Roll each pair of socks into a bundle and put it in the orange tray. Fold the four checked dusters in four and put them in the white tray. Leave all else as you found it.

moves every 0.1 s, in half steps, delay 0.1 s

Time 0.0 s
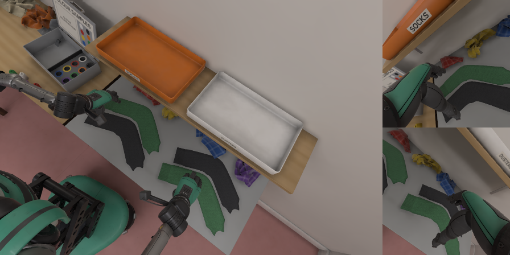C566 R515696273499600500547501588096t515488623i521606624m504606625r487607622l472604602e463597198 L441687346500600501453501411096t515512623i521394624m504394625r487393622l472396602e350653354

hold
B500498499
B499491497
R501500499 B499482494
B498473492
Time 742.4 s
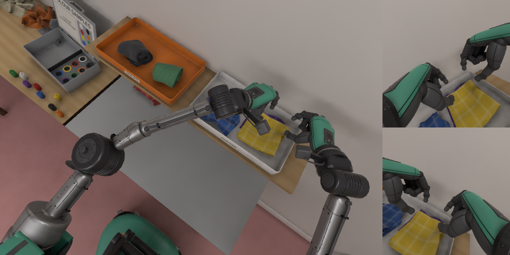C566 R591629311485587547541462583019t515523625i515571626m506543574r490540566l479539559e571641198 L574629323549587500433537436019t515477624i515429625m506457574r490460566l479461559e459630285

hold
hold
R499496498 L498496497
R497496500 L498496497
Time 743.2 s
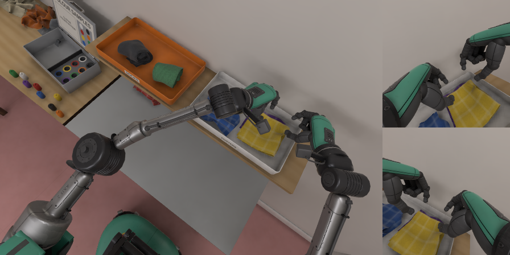C566 R591628311485587547541463583019t515523625i515571626m506543574r490540566l479539559e571640199 L574629323549587499433537436019t515477624i515429625m506457574r490460566l479461559e459630285

R474504455 L455500470t500498500i500502500
R461504434t500501500 L432504455503498500500t501489498i501510498m500500498r500500498l500500499
R452506421e533520426 L420506444503496500500t500498500i500502500m500499500r499500500l500500501
R451508415 L414506440503496500500t501489498i501510498m500500498r500500499l500500499e410500531
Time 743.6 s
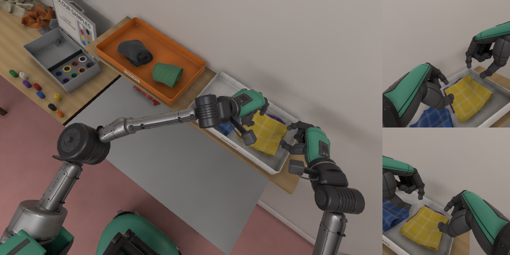C566 R586629303485587547541462583018t515524624i515570626m506543574r490540566l479539559e576644190 L566629318549587501434538435014t515474624i516432625m506457574r490460565l479461559e448632292

R451508415 L414506440503498500500t499505501i499496501m500500501r500500501l500500501
R452508417 L414506440503498500500
R451512419 L415514445504496502500
R455524429 L418524455504496502500t500503501
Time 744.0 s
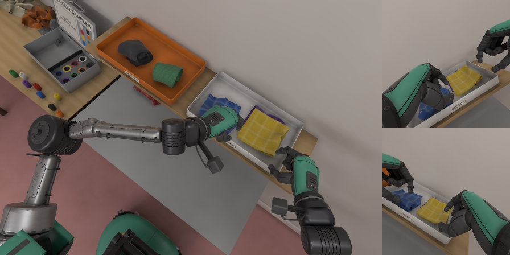C566 R575631285485587547541462583018t515524624i515570626m506543574r490540566l479539559e581648173 L547631306550586505436541435013t515473624i516433625m506457574r490460566l479461559e429633298

R462538439498496501500 L422536464504496502500
R467556450 L428554477507494503500e425518501
R471568459498496501500 L430568488509492503500
R475574464 L431574492511490502500
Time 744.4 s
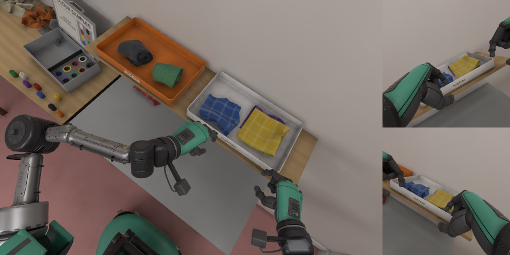C566 R566641271485587547540462583018t515524624i515570626m506543574r490540566l479539559e581652158 L528641298549586512439544434017t515476625i515431625m506457574r490460566l479461560e413637300

R476576466500496500500 L432578494510490500500
R477574467 L434576497510492500500
R478574472498496501500 L437576500508492501500
R480572478 L442578511507490503500
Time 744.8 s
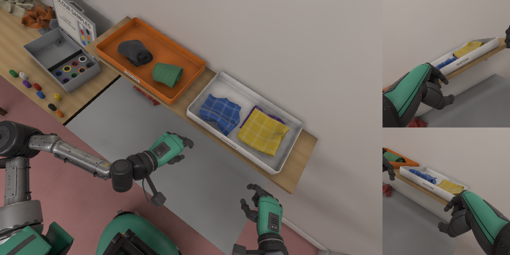C566 R561657263484587547538462584018t515524624i515570626m506543574r490540566l479539559e579654143 L514657298548585523444550434017t515476625i515431625m506457574r490460566l479461560e398644298

R483572483 L447580522505488504500e446524479
R486570488499498498500 L451580527504488502500e450520477
R488570489499496498500 L451580531504488502500
R488570489 L452580533504488502500
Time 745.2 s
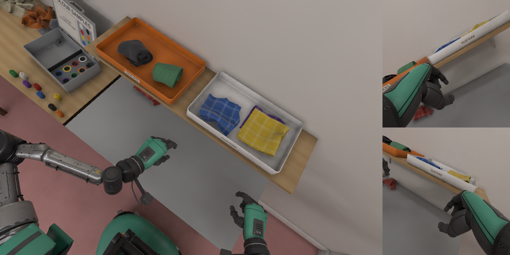C566 R557673260483587546537462585018t515524624i515570626m506543574r490540566l479539559e576654135 L502675303545584530449552431017t515476625i515431625m506457574r490460566l479461560e386650293

R486570490500498500500 L452580533504488502500
R486570490500498500500 L454580535504488502500
R486566490500498500500 L455576541504488502500
R488560494500498500500 L461568552502488503500
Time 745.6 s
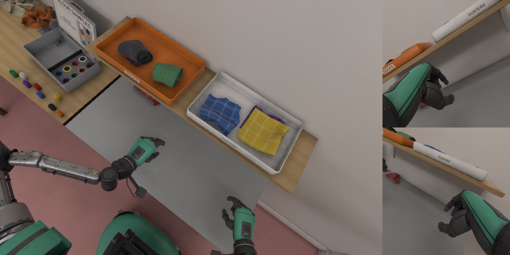C566 R554688258482587546535462586018t515524624i515570626m506543574r490540566l479539559e574655132 L492692311541584536455553428017t515476625i515431625m506457574r490460566l479461560e377655288

R489552495500498500500 L461560563502490503500
R491546497500496500500 L465554573502490503500
R492542499 L468548581502490503500
R492540499500498500500 L472546583502490503500
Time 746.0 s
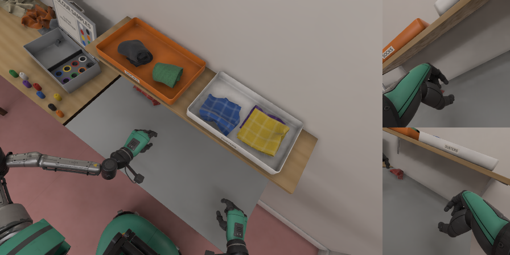C566 R551699257481587545533462586018t515524624i515570626m506543574r490540566l479539559e574658132 L484705326536584541459553426017t515476625i515431625m506457574r490460566l479461560e373657285

R492538499500498500500 L471544581502492503500
R492532499 L475538569501492502500e510500508
R493524497500498500500 L481528553501494502500
R496514498 L491514528
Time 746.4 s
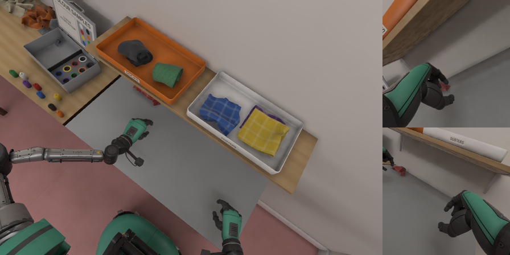C566 R549707256481587545532462587018t515524624i515570626m506543574r490540566l479539559e574661132 L478714342532584544463553424017t515476625i515431625m506457574r490460566l479461560e374658286

hold
L499498498500498500500
L499498498
hold
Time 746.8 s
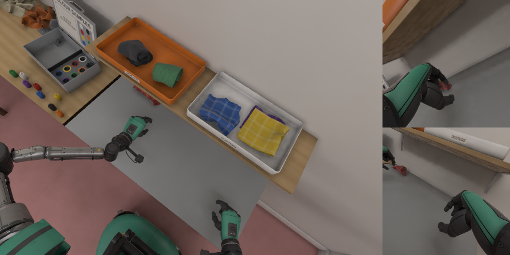C566 R549708256480587545532462587018t515524624i515570626m506543574r490540566l479539559e574661133 L477716344531584544463553424017t515476625i515431625m506457574r490460566l479461560e375658286

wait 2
R503500500 L501500502
R504502502 L503500500
hold
L500500500
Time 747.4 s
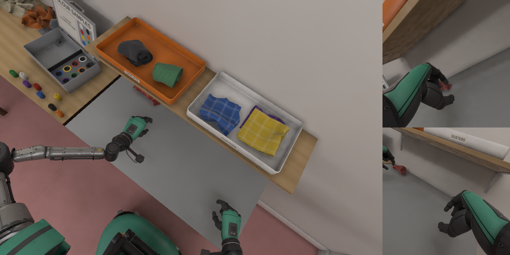C566 R550709256480587545532462587018t515524624i515570626m506543574r490540566l479539559e574661133 L477716345531584544463553424017t515476625i515431625m506457574r490460566l479461560e376659286

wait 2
B500503500
B500513500
B500527500
B500539501
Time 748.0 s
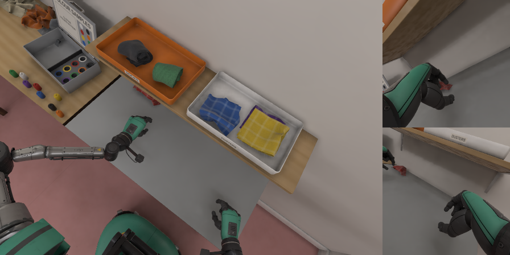C566 R549709257480587545532462587018t515524624i515570626m506543574r490540566l479539559e572661134 L476715345530584544463553424017t515476625i515431625m506457574r490460566l479461560e374659288

B500547501
B500549501
B500546500
B500538500
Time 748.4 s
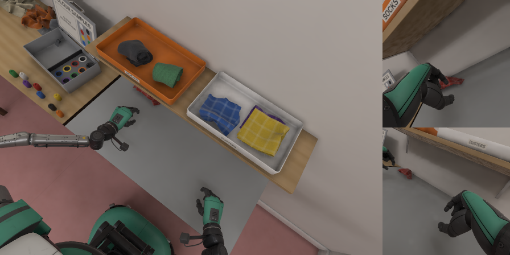C566 R532709269480587545531462587018t515524624i515570626m506543574r490540566l479539559e557661145 L459716357531584544464553424017t515476625i515431625m506457574r490460566l479461560e358659299

B500527500
B500513500
hold
hold
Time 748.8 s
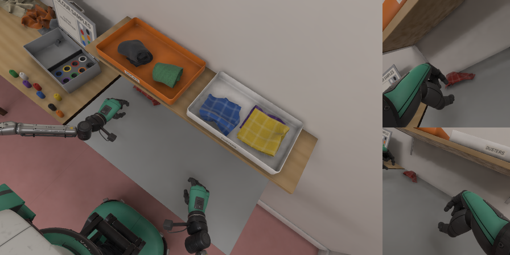C566 R521708277481587545531462587018t515524624i515570626m506543574r490540566l479539559e547661153 L449716365531584544464553424017t515476625i515431625m506457574r490460566l479461560e348659306

L505506514500494500500 B500500500
L501518536498486497500
L500528553495478496500
L502530562495474496500
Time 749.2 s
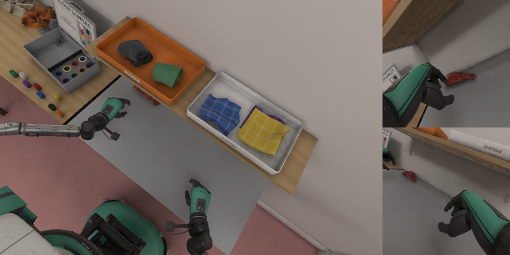C566 R523709276480587545532462587018t515524624i515570626m506543574r490540566l479539559e547661152 L450717366530584545466553423017t515476625i515431625m506457574r490460566l479461560e351660307

L507530563496474498500
L507530563496474498500
L504530565497472495500
L501532565497472495500e560518519
